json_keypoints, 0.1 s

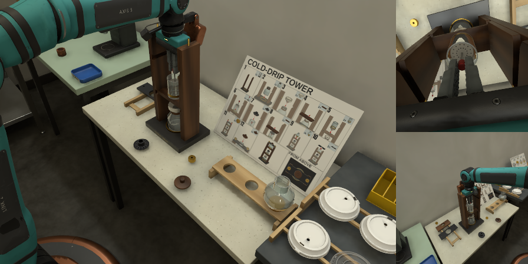R 701 -83 268, 0 0 -100, 31 95 0, 11. Base. Camera -48 -600 804, 65 37 -67, 50 -87 0
{"arm": {"points": [701.7, -83.3, 387.6, 696.4, -97.6, 267.5, 706.1, -67.9, 267.6]}, "base": [0.0, 0.0, 0.000]}

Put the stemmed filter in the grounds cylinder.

{"arm": {"points": [701.1, -83.2, 363.3, 697.8, -92.2, 243.3, 703.9, -73.2, 243.4]}, "base": [-0.2, 0.1, 0.000]}
